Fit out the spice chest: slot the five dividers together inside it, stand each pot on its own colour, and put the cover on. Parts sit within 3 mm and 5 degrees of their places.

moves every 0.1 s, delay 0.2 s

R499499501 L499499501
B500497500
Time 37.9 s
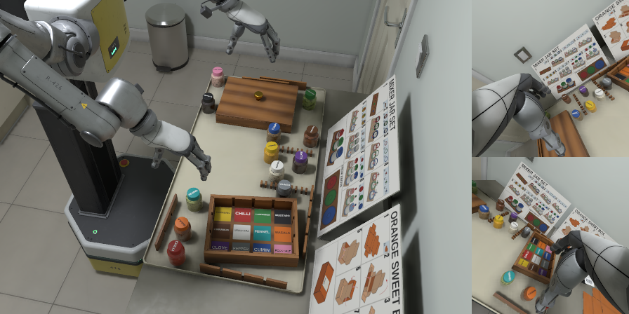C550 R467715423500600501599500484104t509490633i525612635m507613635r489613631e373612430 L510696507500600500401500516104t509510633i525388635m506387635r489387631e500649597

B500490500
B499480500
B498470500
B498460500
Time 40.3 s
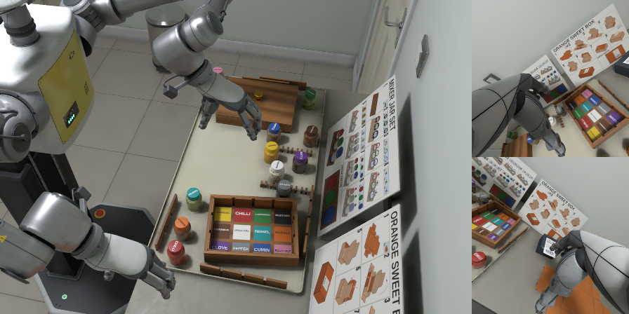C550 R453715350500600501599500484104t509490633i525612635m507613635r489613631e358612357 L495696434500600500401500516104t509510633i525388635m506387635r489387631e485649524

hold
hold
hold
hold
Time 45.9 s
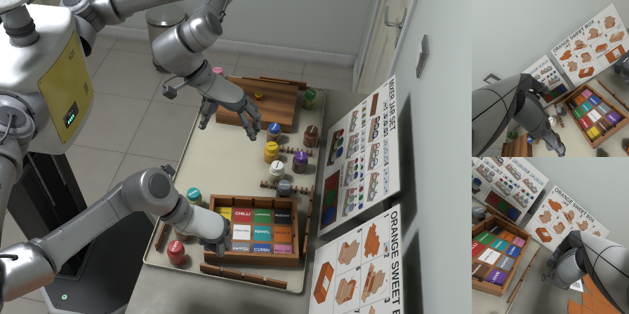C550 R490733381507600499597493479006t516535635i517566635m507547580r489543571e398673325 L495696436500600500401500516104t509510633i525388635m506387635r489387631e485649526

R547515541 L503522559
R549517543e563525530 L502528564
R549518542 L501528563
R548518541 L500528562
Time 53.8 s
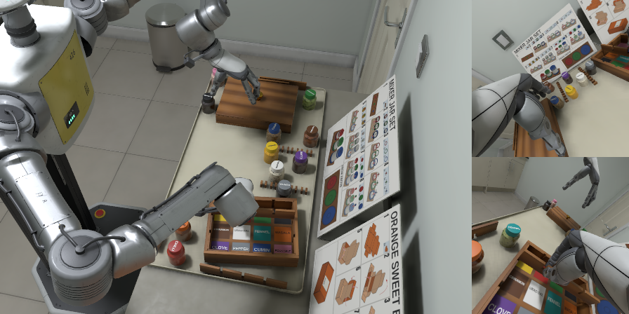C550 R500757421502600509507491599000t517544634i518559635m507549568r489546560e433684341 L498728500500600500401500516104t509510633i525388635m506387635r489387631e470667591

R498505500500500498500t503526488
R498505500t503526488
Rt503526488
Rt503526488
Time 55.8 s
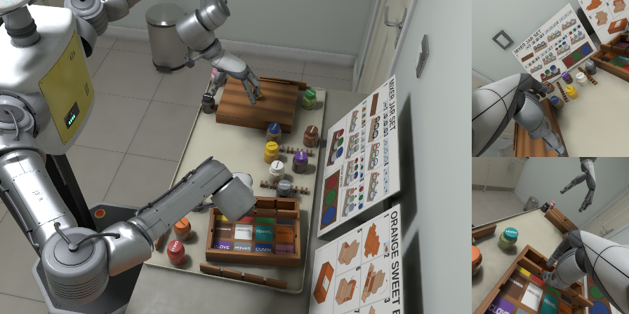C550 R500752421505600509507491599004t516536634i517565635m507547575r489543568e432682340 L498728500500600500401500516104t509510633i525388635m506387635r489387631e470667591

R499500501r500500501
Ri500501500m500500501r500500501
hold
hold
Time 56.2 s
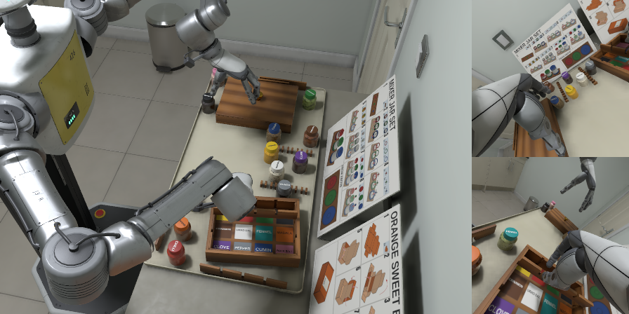C550 R500752421505600509507491599004t516536634i517565635m507547580r489543571e432682340 L498728500500600500401500516104t509510633i525388635m506387635r489387631e470667591

R519499499498500501500t500502500i500497500
R539499499497500501500t501503500i500496500e530504524
R546500499496499502500i500496500
R542500499496499502500t500503500i500496500
R536500499497500501500t500502501i500496501
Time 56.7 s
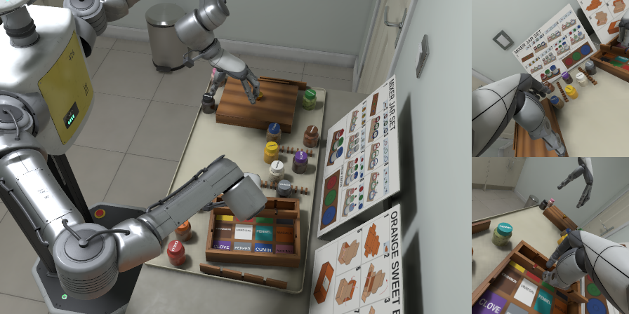C550 R510752420503600506507493600000t517538634i517562635m507547580r489543571e441683347 L498728500500600500401500516104t509510633i525388635m506387635r489387631e470667591

R531499499497500500500t500502501i500496500
R526499499497500500500t501503500i501495499
R522499499t501505500
R518499499498500500500t501504499i501496499
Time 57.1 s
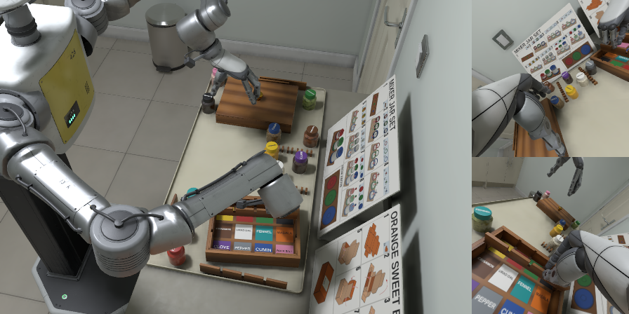C550 R526753420501600502506498600000t517541635i518558636m507547580r489543571e450686358 L498728500500600500401500516104t509510633i525388635m506387635r489387631e470667591

R514500499498500500500t502517493i503482493m500500498r500501498e513501518
R507506500t502523490i504476489m500500496r500500497e509502513
R501511500t501513495i502486494r500500497
R498509500t501503499i500496499m500500497r500500497
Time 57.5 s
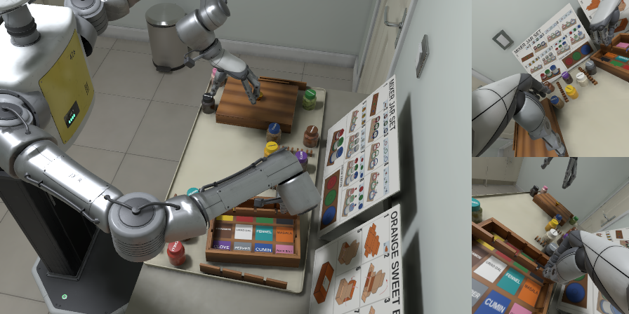C550 R533753419500600500506500600000t517544634i519555635m507547579r489544570e455686364 L498729500500600500401500516104t509510633i525388635m506387635r489387631e470667591

Rt504517493i503482492m500500497r500500497
Rt507532483i507467481m500500497r500500497
Rt506541476i510459473m500500497r500500497
R498498500t506541476i509460473m500500497r500501497
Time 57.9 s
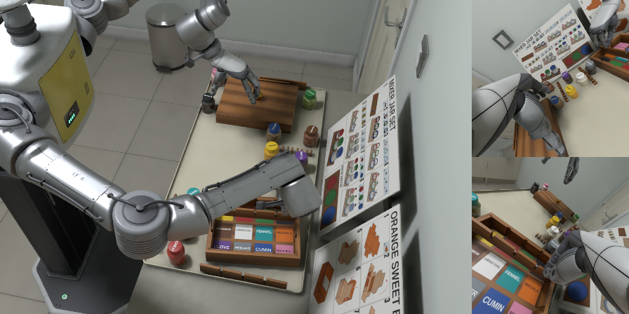C550 R533756420500600500506500600000t517544634i518554635m507547574r489544566e455688364 L498728500500600500401500516104t509510633i525388635m506387635r489387631e470667591

R490495500t505540476m500500497r500501497
R479492501t505540476m500500497
R465493503500501500500t505540476m500501497r500501498
R456496503t505540477e477490472
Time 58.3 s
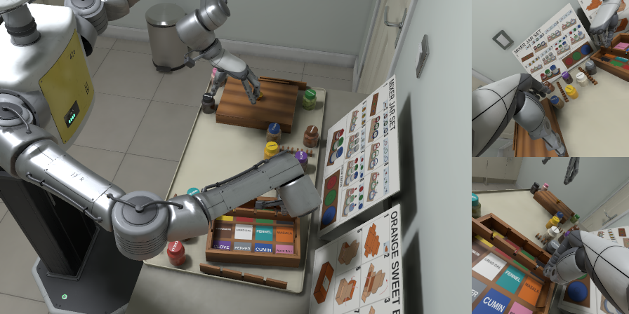C550 R531755420500600499506501600000t518545633i518554635m507547571r489545562e452686360 L498729500500600500401500516104t509510633i525388635m506387635r489387631e470667591

R457499503t505540477r500501499e479492476
R466500503501501501500t505540477r500501499e484496483
R481507502t505540477m500500499e493503493
R494513501t508536479i509462476m500501498r500501498e500506500
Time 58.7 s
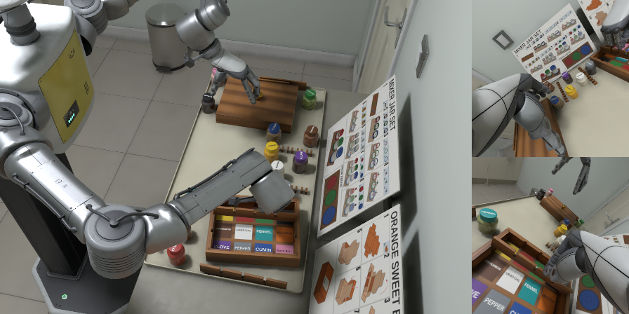C550 R515754421501600499507501600000t518545633i518554635m507548568r489546561e443682350 L498728500500600500401500516104t509510633i525388635m506387635r489387631e470667591

R498518500t506528485i506470483m500501497r500501498e503510503
R499518500t508538476i509460473m500501498e502513503
R499517500m500500501e502513503
R499517499r500500501
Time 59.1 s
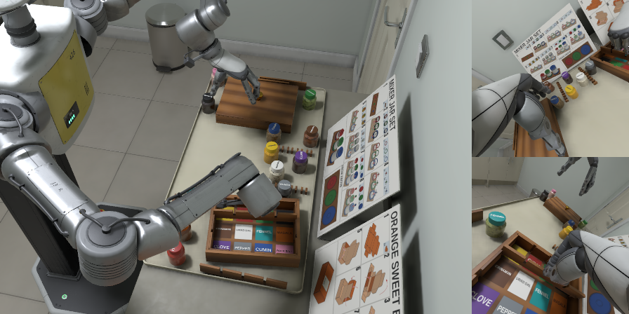C550 R512759421500600500508500600000t518545633i518554635m507549566r489547559e443685349 L498729500500600500401500516104t509510633i525388635m506387635r489387631e470667591

R499513499t508539477
Rt505539478i509459473
Rt505539477
Rt505539477
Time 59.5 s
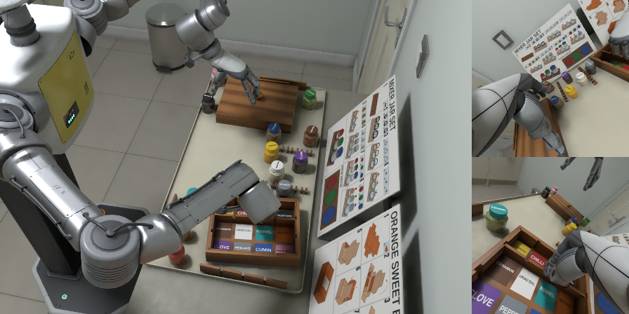C550 R512763421500600500508500600000t518545633i518554635m507549567r489547559e443687350 L498728500500600500401500516104t509510633i525388635m506387635r489387631e470667591

R499503499t505538479
R499495499t503528486i506470483m500499503r500499503
R499486497t500507497i501493496m500499506r500498505
R496482484500502499500t498492501i498511501m500497509r500496508
R491484469501503499500t498490501i498512500m500500508r500499506
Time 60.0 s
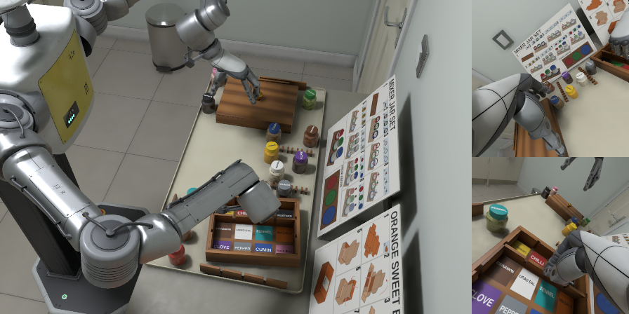C550 R512762421500600500508500600000t518545633i518554635m507549569r489546561e443686349 L498729500500600500401500516104t509510633i525388635m506387635r489387631e470667591

R486490453502505500500r500499506e472493476
R485495443503506500500m500500502r500500504e468493474 L498499499
R485500439503507500500i500502500m500500502
R485504441503507500500
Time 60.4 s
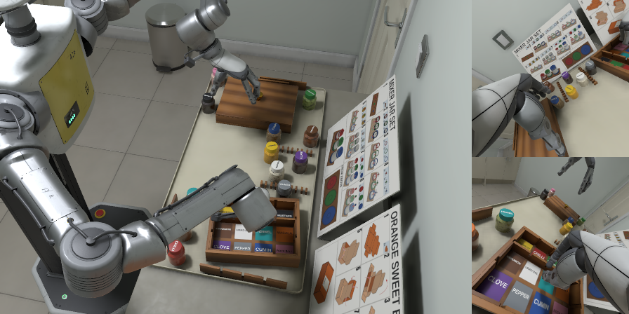C550 R508757406501600502513498599005t516536634i517566635m507548578r489544569e431682340 L498728500500600500401500516104t509510633i525388635m506387635r489387631e470667591

R487510451502506500500m500500502
R489515463501504500500
R494512481
R498506494
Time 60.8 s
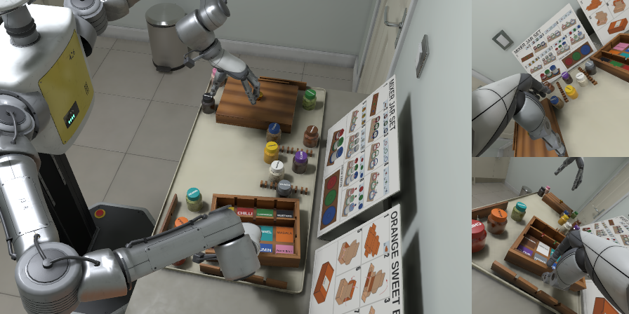C550 R503760384502600506522494597006t516535634i517567635m507548580r489544571e419684332 L498728500500600500401500516104t509510633i525388635m506387635r489387631e470667591

hold
hold
hold
hold
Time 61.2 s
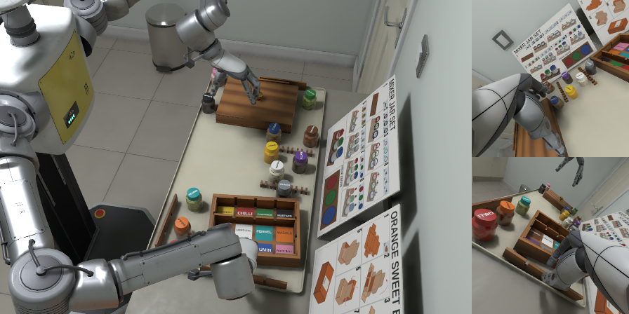C550 R502763381502600506523494597006t516535634i517567635m507547581r489544571e419685332 L498728500500600500401500516104t509510633i525388635m506387635r489387631e470667591

R500511500500501500500e505505503
R501521500e509509505
R500517501e507510504
hold
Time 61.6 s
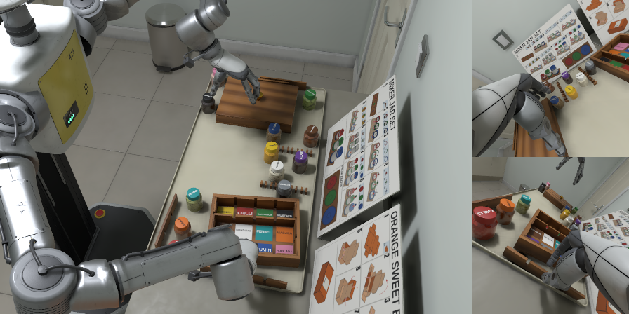C550 R502767380501600506524494597006t516535634i517567635m507547581r489544571e420687333 L498728500500600500401500516104t509510633i525388635m506387635r489387631e470667591

hold
hold
R499499501
hold
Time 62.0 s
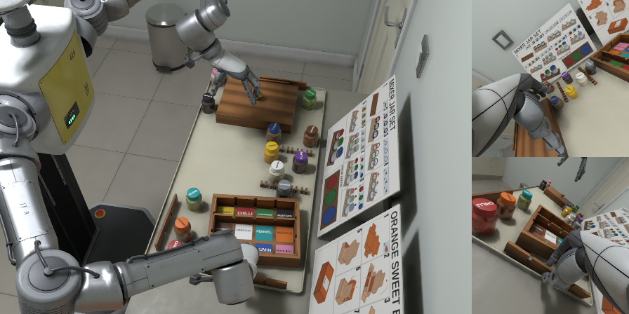C550 R502769381501600506524494597006t516535634i517567635m507547581r489544571e420688333 L498728500500600500401500516104t509510633i525388635m506387635r489387631e470667591

hold
R500499501
hold
hold
hold
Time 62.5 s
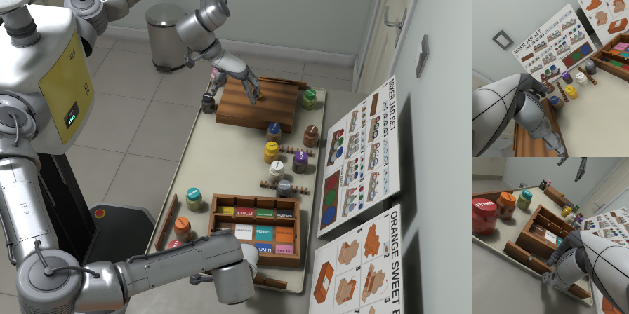C550 R503769381501600506524494597006t516535634i517567635m507547581r489544571e420688333 L498728500500600500401500516104t509510633i525388635m506387635r489387631e470667591

R499500500t501503500i500498500
Rt501505500i500496500
R499500501
Rt501504500i501496500
Rt501504500i501496500
Ri500496500
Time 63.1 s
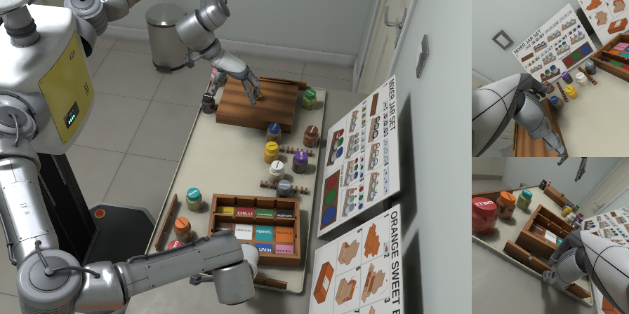C550 R503769381501600506524494597000t517539634i517563635m507547581r489544571e420688333 L498728500500600500401500516104t509510633i525388635m506387635r489387631e470667591

hold
Rt501509497i501491497m500500498r500500499
Rt502519492i504481492m500500496r500500497
Rt503527487i505474487
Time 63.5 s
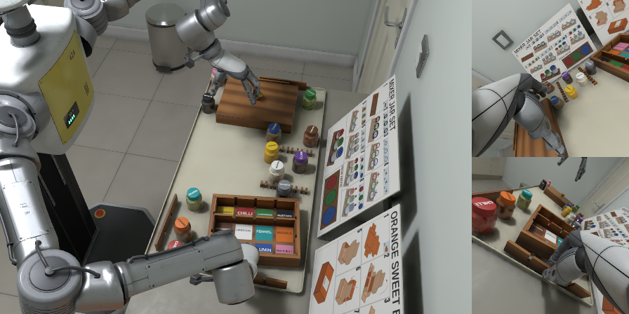C550 R503769381501600506524494597000t517541635i517561636m507547581r489544571e420688333 L498728500500600500401500516104t509510633i525388635m506387635r489387631e470667591

R499497501t502526488m500500497r500500497
R499493501t503526489i503474487m500500497r500500497
R499485501t503526489m500500497r500500497
R499477502t503526488m500500497r500500497
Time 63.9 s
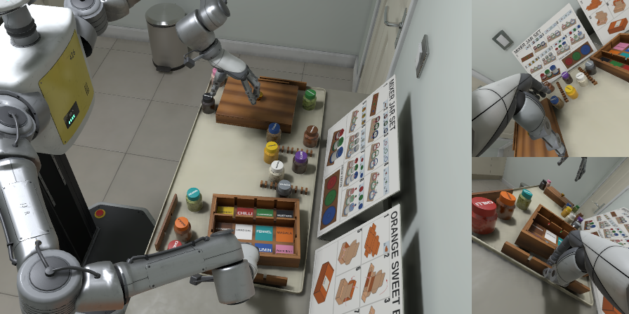C550 R503769381501600506524494597000t517543634i518559635m507548576r489544568e420688333 L498728500500600500401500516104t509510633i525388635m506387635r489387631e470667591

R501468509500499500500t503526488m500500497r500501497
R503464520500497500500t503526488m500500497r500501497e509485505
R508470539500493500500t503526488m500500497r500501497e522489512
R511481554500491500500t503526488m500500497e532497518
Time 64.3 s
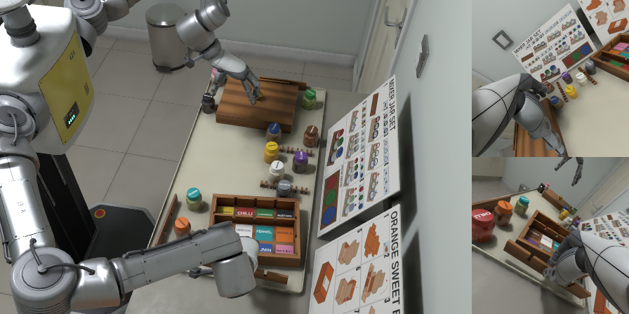C550 R503758383502600506523494597000t517543634i518559635m507548572r489544564e420682333 L498728500500600500401500516104t509510633i525388635m506387635r489387631e470667591

R511494555500491500500t503526488m500500497r500501498e534504520
R509502545500492500500t503526488m500501498
R504505526t502526488r500502499
R500503510500498499500t502526488
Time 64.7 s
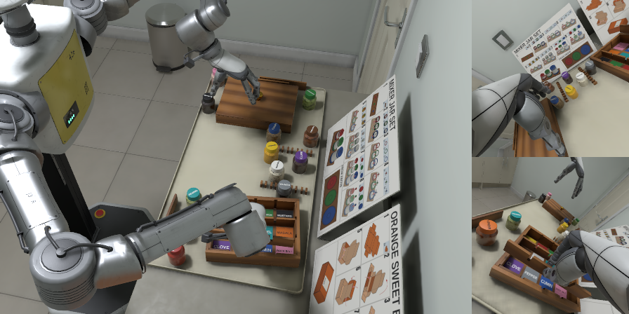C550 R508753403501600506511494599000t517543634i518559635m507548569r489545561e432682340 L498729500500600500401500516104t509510633i525388635m506387635r489387631e470667591

R498501501t502526488
Rt502526488
Rt502526488
Rt502526488
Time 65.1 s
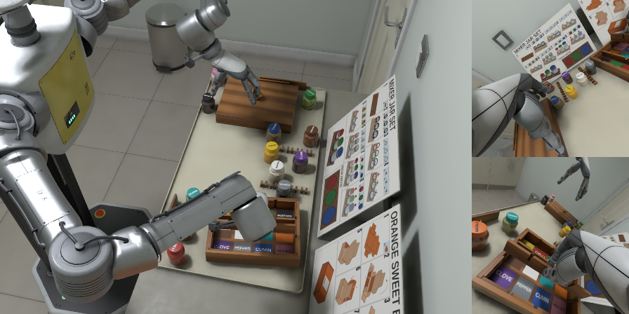C550 R508754407501600505508495600000t517543634i518559635m507549568r489547560e433683341 L498728500500600500401500516104t509510633i525388635m506387635r489387631e470667591

R500500500t502526488
R503503499502500502500t502526488
R505506498504500503500t502526488
R504506498504500502500t502526488
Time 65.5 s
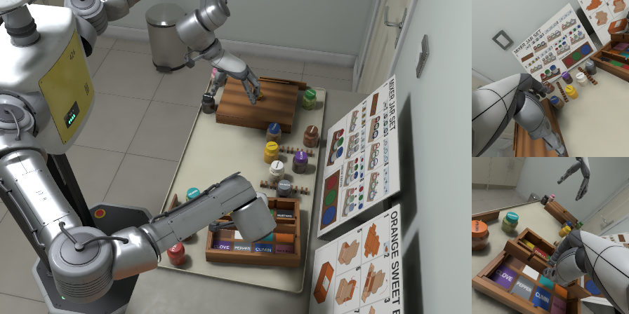C550 R509754407501600506508494600000t517543634i518559635m507549568r489547560e434684342 L498728500500600500401500516104t509510633i525388635m506387635r489387631e470667591

R501504499t502526488
R499502500t502526488
R499500501t502526488
R499501501499500498500t502526488
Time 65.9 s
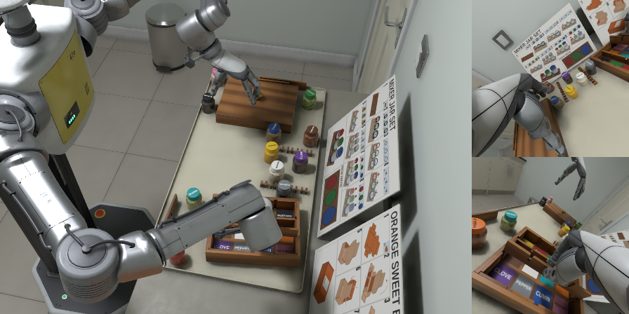C550 R510757407498599510508490599000t517543634i518559635m507549568r489547560e435687343 L498729500500600500401500516104t509510633i525388635m506387635r489387631e470667591

R499503500499500497500t502526488
R498504500t502526488
R498504500t502526488
R499503501t502526488
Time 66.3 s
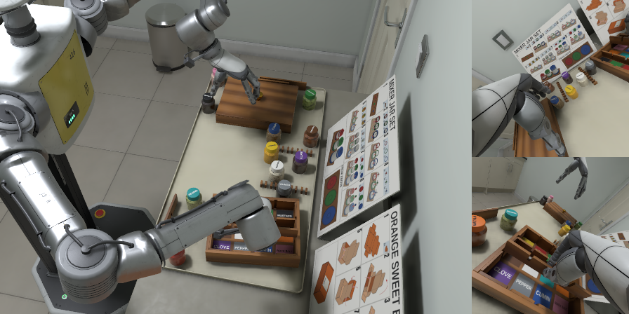C550 R510758407501600509508491599000t517543634i518559635m507549568r489547560e434687342 L498728500500600500401500516104t509510633i525388635m506387635r489387631e470667591

Rt502526488
Rt502526488
Rt502526488
Rt501520492i504480491
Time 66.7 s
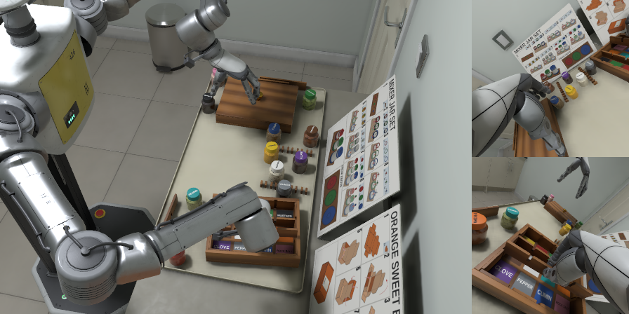C550 R510759407501600509508491599000t517543634i517559635m507549568r489547560e434688342 L498728500500600500401500516104t509510633i525388635m506387635r489387631e470667591

R499499500t500507498i501493498
R499497500t500499500i500501500
R500492500
R500486501
R499482501t500500499i500500499
R498482501t500498500i500502500e501490500
R498489500t499496500i499504500m500500502r500499502
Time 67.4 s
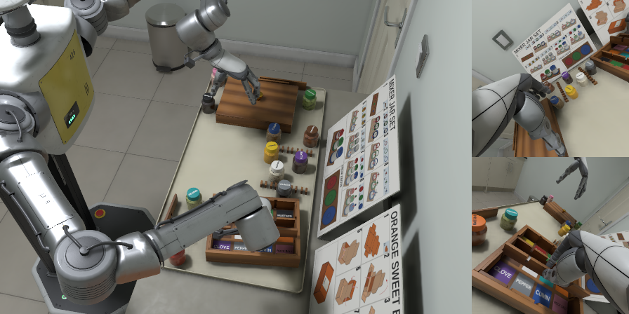C550 R510756407501600509508491599000t517541634i517561635m507549568r489547560e434686342 L498729500500600500401500516104t509510633i525388635m506387635r489387631e470667591

Rt499496501m500498504r500497506
R499499500t499497500m500498508r500497507
Ri500502500m499500505r500498507
Rm499501504r500499505
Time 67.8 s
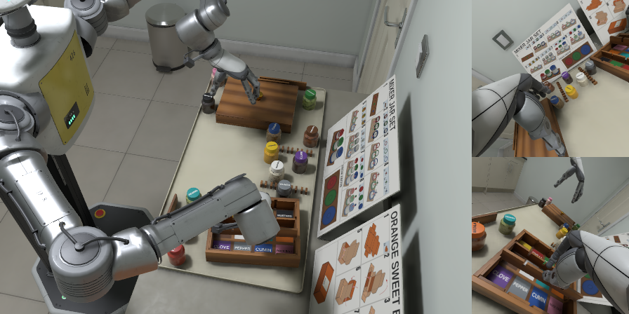C550 R510752407501600509508491599002t516538634i517564635m507548571r489545564e434683342 L498728500500600500401500516104t509510633i525388635m506387635r489387631e470667591

Rm500500502r500500504
Rm500500502
R498499500m500500502
Rm500500502
